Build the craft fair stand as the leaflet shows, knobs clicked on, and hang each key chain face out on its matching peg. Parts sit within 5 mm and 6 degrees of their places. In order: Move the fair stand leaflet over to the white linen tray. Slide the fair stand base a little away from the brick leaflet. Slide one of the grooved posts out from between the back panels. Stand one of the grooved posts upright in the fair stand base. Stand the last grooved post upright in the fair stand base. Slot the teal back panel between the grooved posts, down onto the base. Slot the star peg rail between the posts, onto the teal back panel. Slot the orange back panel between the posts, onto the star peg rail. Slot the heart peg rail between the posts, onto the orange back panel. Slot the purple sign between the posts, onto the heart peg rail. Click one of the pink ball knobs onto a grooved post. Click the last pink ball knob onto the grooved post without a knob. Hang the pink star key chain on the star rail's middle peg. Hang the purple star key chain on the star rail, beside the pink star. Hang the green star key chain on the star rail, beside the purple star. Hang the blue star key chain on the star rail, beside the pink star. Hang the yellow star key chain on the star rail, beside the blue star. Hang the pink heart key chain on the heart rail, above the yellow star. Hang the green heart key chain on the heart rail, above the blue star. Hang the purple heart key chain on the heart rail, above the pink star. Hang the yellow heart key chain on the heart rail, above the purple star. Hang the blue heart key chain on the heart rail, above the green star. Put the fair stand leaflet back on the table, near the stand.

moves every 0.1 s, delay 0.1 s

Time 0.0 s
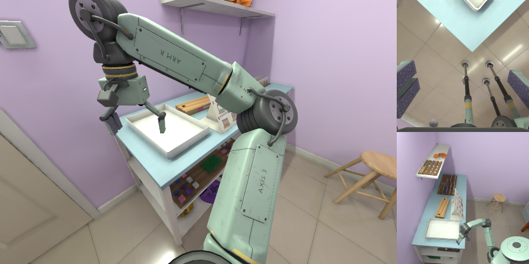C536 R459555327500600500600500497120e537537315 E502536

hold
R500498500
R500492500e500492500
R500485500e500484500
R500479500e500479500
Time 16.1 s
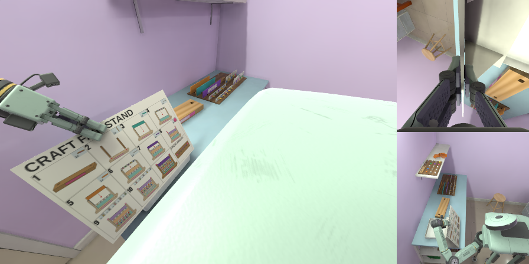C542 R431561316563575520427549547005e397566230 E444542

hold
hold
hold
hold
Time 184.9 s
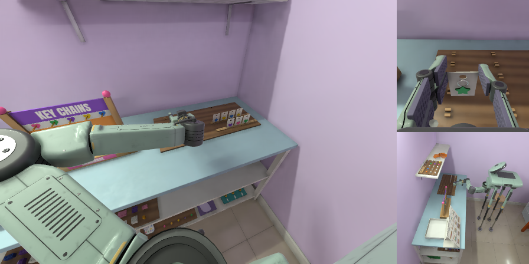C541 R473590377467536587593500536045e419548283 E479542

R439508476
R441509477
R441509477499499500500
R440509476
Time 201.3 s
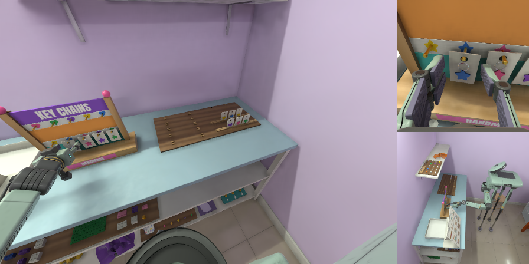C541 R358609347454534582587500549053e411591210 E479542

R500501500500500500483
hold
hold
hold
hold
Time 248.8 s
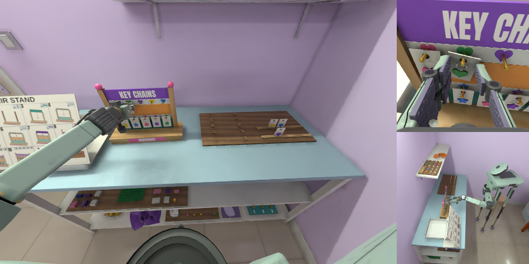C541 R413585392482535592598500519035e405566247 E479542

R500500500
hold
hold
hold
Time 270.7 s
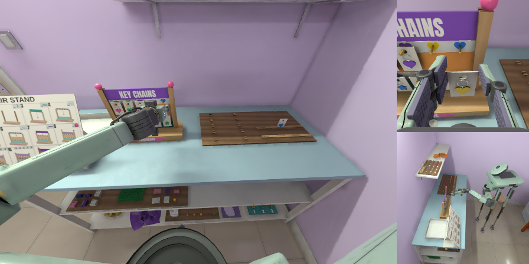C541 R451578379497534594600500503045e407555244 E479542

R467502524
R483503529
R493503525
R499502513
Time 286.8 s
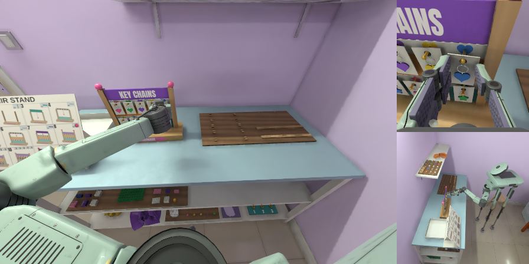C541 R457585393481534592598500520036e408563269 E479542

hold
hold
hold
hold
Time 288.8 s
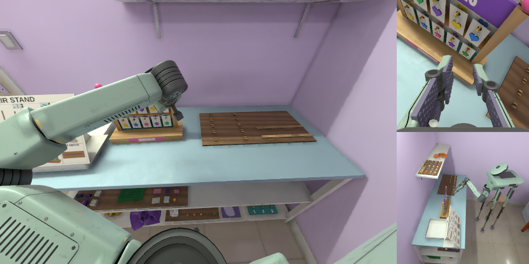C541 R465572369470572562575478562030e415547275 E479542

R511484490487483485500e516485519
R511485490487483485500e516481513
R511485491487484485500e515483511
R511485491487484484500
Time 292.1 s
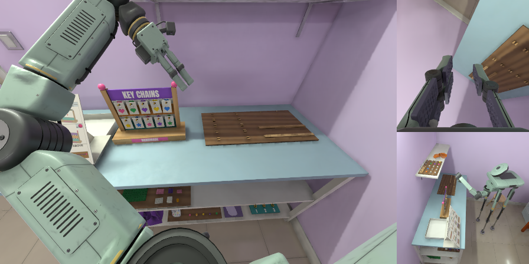C541 R489538349563575480466550580030e425541289 E479542

B506519496
B507521496
B508522496
B508524495
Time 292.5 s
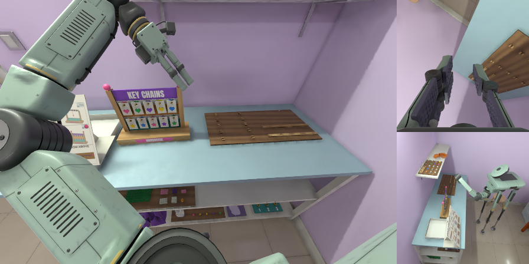C541 R489538349563575480466550580030e426541289 E479542

B509527494
B509528494
B510530494
B510531493
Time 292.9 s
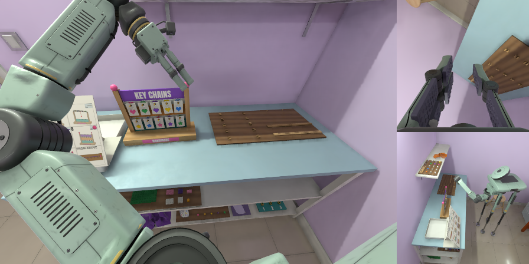C541 R489538349563575480466550580030e427541289 E479542

B511533493
B512535493
B512535493
B512536492
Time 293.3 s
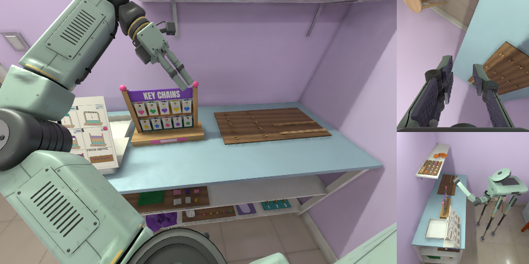C541 R489538349563575480466550580030e427541289 E479542

B512538492
B513539492
B513540492
B514542491
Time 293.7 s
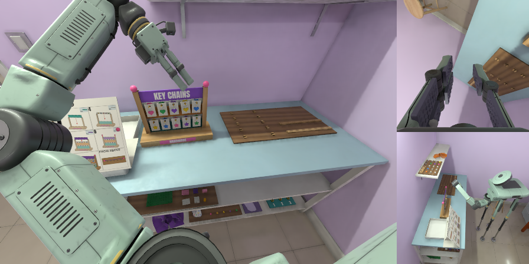C541 R489538349563575480466550580030e425541289 E479542

B514542491
B515543491
B515543491
B514543491
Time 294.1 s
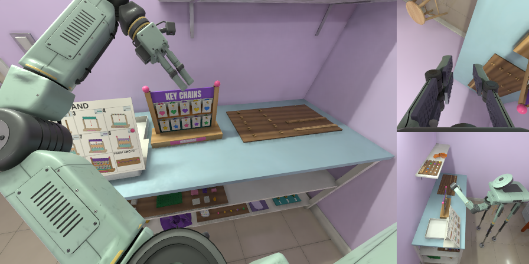C541 R489538349563575480466550580030e428541289 E479542

B514544491
B515545491
B516546490
B515546490
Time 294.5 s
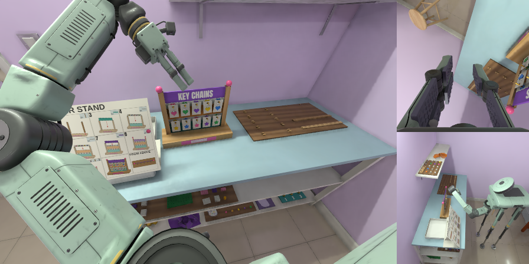C541 R489538349563575480466550580030e428541289 E479542

B515546491
B515545491
B515545491
B515545490
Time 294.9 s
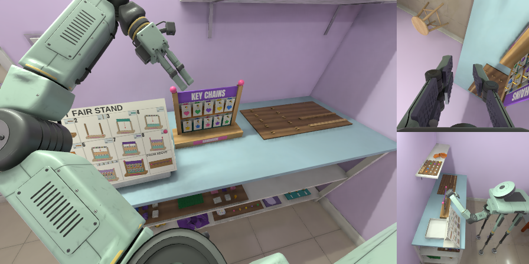C541 R489538349563575480466550580030e428541289 E479542

B515546490
B515546491
B515545491
B515545491
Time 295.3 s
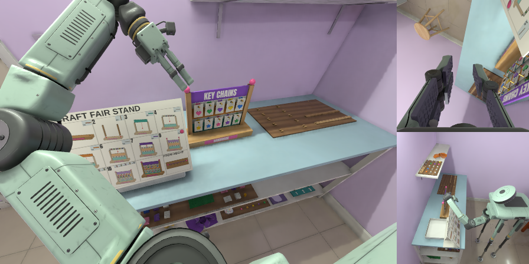C541 R489538349563575480466550580030e428541289 E479542

B515544491
B515543491
B514542491
B514541491
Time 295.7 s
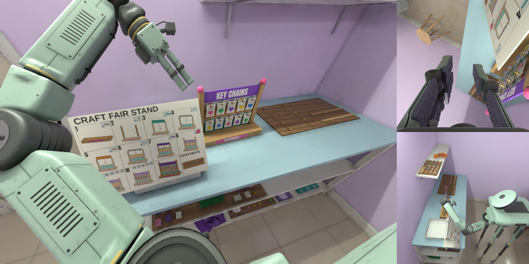C541 R489538349563575480466550580030e427541289 E479542

B513540491
B513539492
B513538492
B512537493
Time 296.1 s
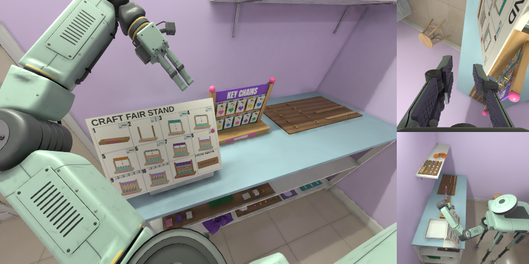C541 R489538349563575480466550580030e427541289 E479542

B511536493
B511533493
B511533493
B511532493
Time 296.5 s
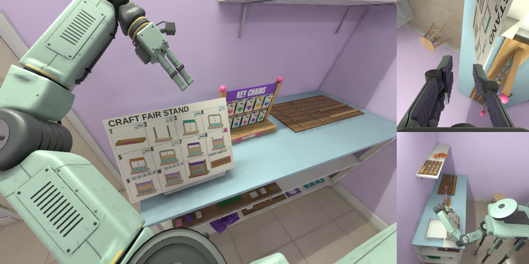C541 R489538349563575480466550580030e427541289 E479542

B510529494
B509528494
B508526495
B508525495
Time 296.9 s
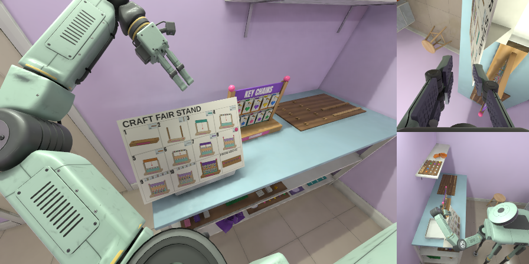C541 R489538349563575480466550580030e427541289 E479542

B508523495
B507521495
B506519496
B506517497
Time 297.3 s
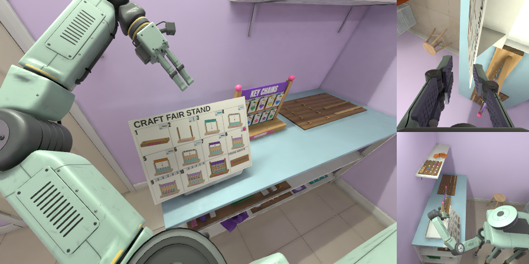C541 R489538349563575480466550580030e426541289 E479542

B505515497
B504513497
B504511498
B503509498
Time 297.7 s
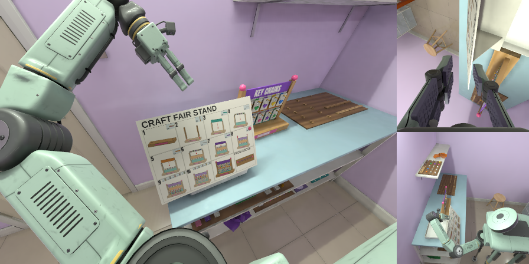C541 R489538349563575480466550580030e426541289 E479542

B502507498
B502505499
hold
hold
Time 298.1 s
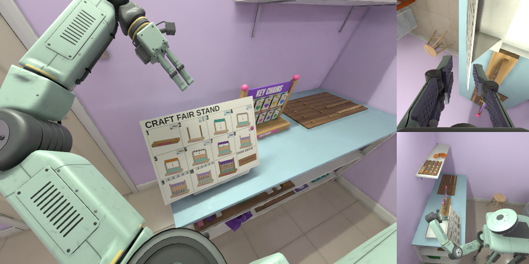C541 R489538349563575480466550580030e426541290 E479542

hold
hold
hold
R496512498
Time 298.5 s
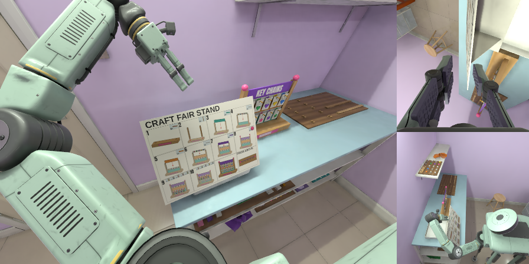C541 R489538349563575480466550580030e425541289 E479542

R493524495
R491525494500499500500
R493520496
R496511497
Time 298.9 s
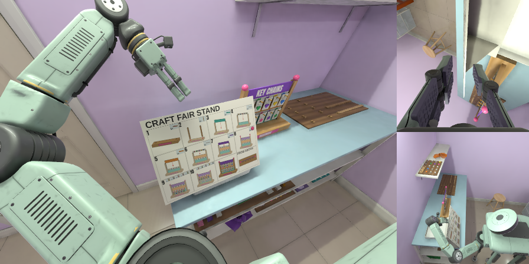C541 R486547347563575480465550580030e421546286 E479542

hold
hold
hold
R507508499
R513516497
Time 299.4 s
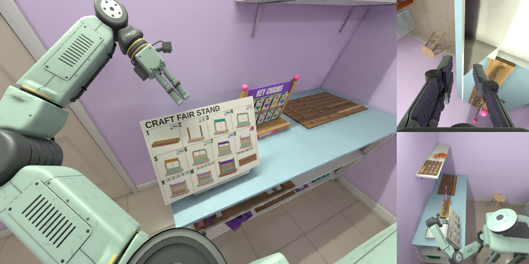C541 R485549347563575480465550580030e419548285 E479542

R515518496
R514516496
R514516496
R513515496
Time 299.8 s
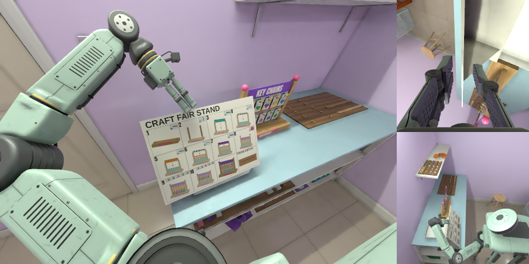C541 R491556345563575480465550580030e418551285 E479542

R512514496
R510512497e498503498
R505507498e499500498
hold
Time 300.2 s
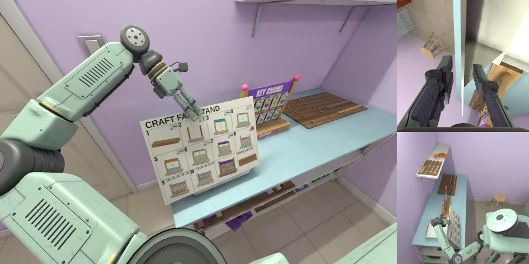C541 R497562343563575480465550580030e417554284 E479542

hold
R500500500500500500470
hold
hold
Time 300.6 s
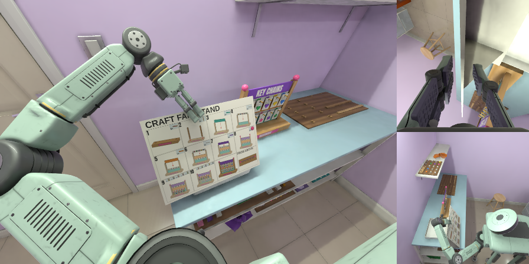C541 R497563343563575480465550580027e417554284 E479542

hold
hold
hold
hold
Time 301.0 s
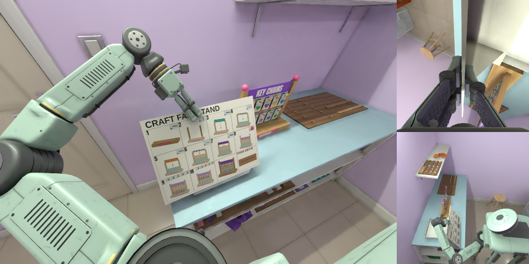C541 R497563343563575480466550580003e417554284 E479542

hold
R500486500
R502470501
R514458503
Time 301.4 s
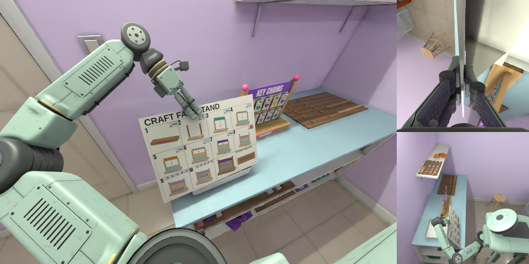C541 R497559343562576480465549580003e417552284 E479542

R526453507
R538457510
R547465512e531485531
R554475514501499498500e533498539
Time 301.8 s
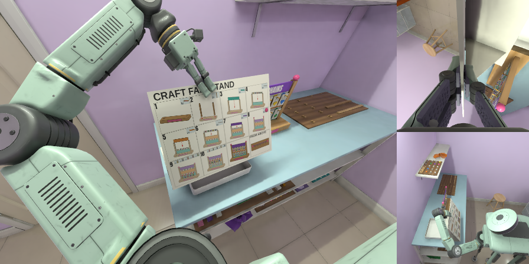C541 R510540347562576480465549580003e427541292 E479542

R558485515e535500537
R559496516500499499500e537505536
R559503516e537506532
R560507516500499499500e539506530
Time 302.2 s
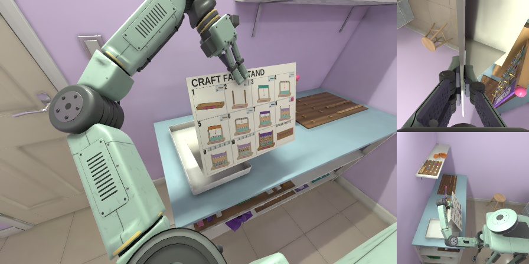C541 R535535353562576481464549580003e444540309 E479542

R559508516e542509529
R558509516
R560511516500499499500
R559515516
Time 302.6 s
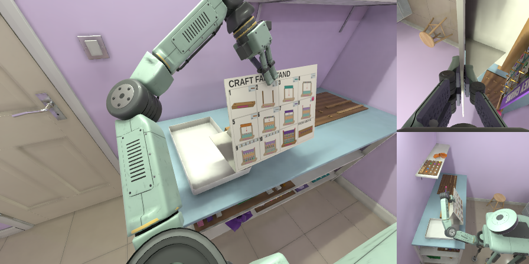C541 R562539360562576481464549579003e463541321 E479542

R556521515
R553529515
R549536514500499499500
R541539512
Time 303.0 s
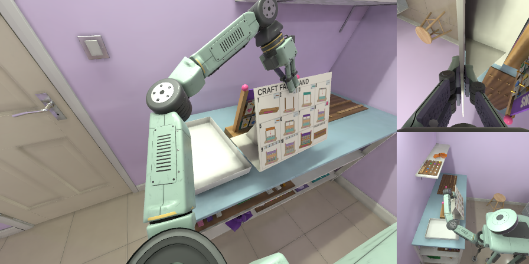C541 R586549366563576482464549579003e482543327 E479542

R534540510
R524533507
R515523505
R506511503
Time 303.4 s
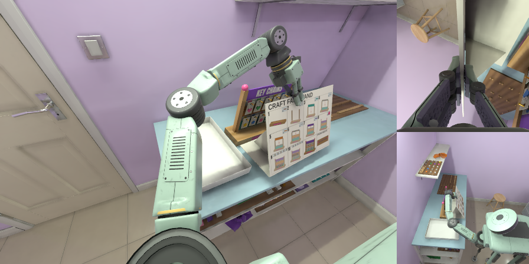C541 R599564370563576483463549579003e492551331 E479542

hold
hold
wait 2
R501509501
R502517501
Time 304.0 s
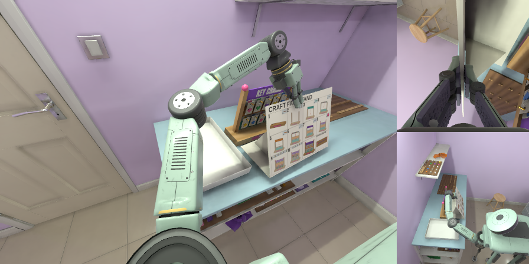C541 R600566370563576483463549579003e493552331 E479542

R501518501
R500513500
R500509499
R501508499500500500524
